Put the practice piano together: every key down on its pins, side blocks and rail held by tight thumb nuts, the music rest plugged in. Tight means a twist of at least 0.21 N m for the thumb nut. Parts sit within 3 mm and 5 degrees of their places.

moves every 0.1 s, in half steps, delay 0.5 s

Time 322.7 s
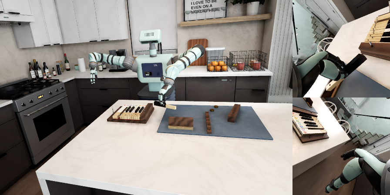C519 R389585613500600500496500400080t513490603i520589604m505590605e383549709 L511606522500600500567500574006t512470605i520452606m505451605e582540581

L405498545501548502500e424536490
L405498545501548502500e415540494
L405498545499548502500e408542501
L408502542499546502500e400542509
L414510541499542502500
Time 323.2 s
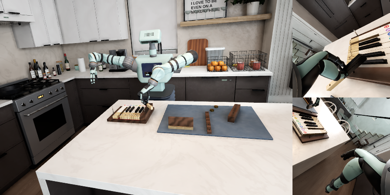C519 R389585613500600500496500400080t513490603i520589604m505590605e383549709 L484606534500600501593499537006t512470605i520452606m505451605e567549576

L435524532499534502500
L457536523500522500500
L479536513500512500500
L495530506
L505516503
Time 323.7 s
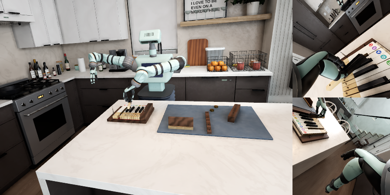C519 R389585613500600500496500400080t513490603i520589604m505590605e383549709 L457607546500600502600500492006t512470605i520452606m505451605e541560577

hold
hold
hold
hold
hold
